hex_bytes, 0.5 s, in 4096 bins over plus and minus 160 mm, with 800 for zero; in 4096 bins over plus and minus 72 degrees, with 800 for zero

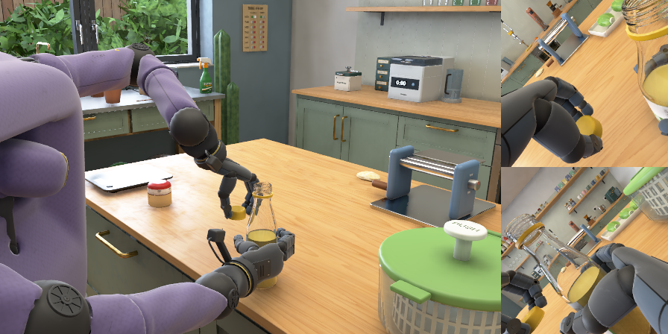R 22 398 867, -14 5 99, 99 0 14, 63, tips 17 1 105, 26 79 107, 7 79 107. L -21 373 954, 0 100 0, -83 0 -56, 29, tips 17 -16 105, 26 -61 106, 7 -61 107. Camera 480, 0 29 96, 100 -1 0

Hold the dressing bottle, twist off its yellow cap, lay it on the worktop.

8008018008008008000007FA7EF80580081D80180081D8018027F9BF180680B879D5B800800800800800800800800800
